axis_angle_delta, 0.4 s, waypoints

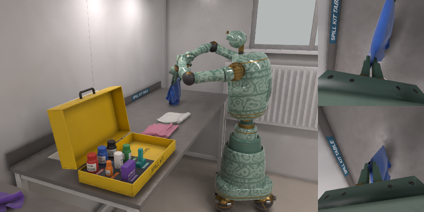R 577 -6 193, 38 1 -93, -92 -5 -38, 10. L 571 146 193, 38 -11 -92, -93 -7 -37, 7. Base. Camera -260 2138 667, 41 -86 -30, -90 -43 -1

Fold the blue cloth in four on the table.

right position: 0.2 0.0 -0.1; rotation: 0.23 -0.50 -0.84 3.6; gripper: 0.5
left position: 1.1 0.2 -0.1; rotation: 0.17 -0.52 -0.83 4.0; gripper: 0.7
base: 0.0 0.0 0.0
